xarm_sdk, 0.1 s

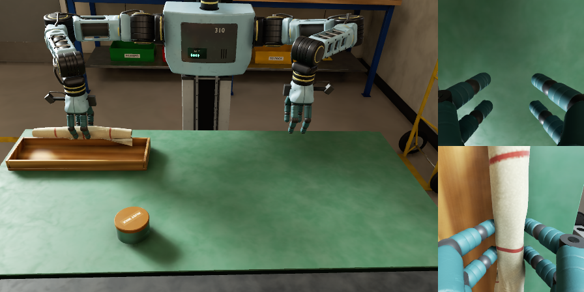R 407 -397 60, -1 0 -100, -100 -1 1, 25, tips 18 -21 131, 19 20 132, -19 20 131, -19 -21 132. L 483 248 142, 0 0 -100, 100 -1 0, 44, tips 18 30 131, 19 -30 131, -19 -30 131, -19 31 131. Base. Camera 1448 -41 706, -83 6 -56, 4 100 4
right.set_servo_cartesian([407.4, -397.0, 60.3, 179.6, 0.1, -89.4])
right.set_gripper_position(189)
right.move_thumb(18.2, -21.4, 131.1)
right.move_index(18.6, 19.7, 131.9)
right.move_middle(-18.6, 19.8, 131.4)
right.move_ring(-18.6, -21.2, 131.8)
left.set_servo_cartesian([483.2, 248.1, 142.0, 180.0, 0.0, 89.7])
left.set_gripper_position(338)
left.move_thumb(18.2, 30.3, 131.1)
left.move_index(18.6, -30.3, 130.9)
left.move_middle(-18.6, -30.1, 130.8)
left.move_ring(-18.6, 30.6, 131.0)
base.move(0.0, 0.0, 0.0)

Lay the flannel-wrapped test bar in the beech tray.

right.set_servo_cartesian([442.5, -395.9, 58.5, 180.0, 0.1, -89.4])
right.set_gripper_position(76)
right.move_thumb(18.3, -2.8, 124.3)
right.move_index(18.6, -9.0, 118.0)
right.move_middle(-18.6, -8.0, 118.4)
right.move_ring(-18.6, 8.4, 117.9)
left.set_servo_cartesian([482.8, 248.7, 142.0, 180.0, 0.1, 89.7])
left.set_gripper_position(336)
left.move_thumb(18.2, 30.9, 130.8)
left.move_index(18.6, -30.7, 130.8)
left.move_middle(-18.6, -29.8, 130.8)
left.move_ring(-18.6, 30.3, 131.0)
base.move(0.0, 0.1, 0.0)
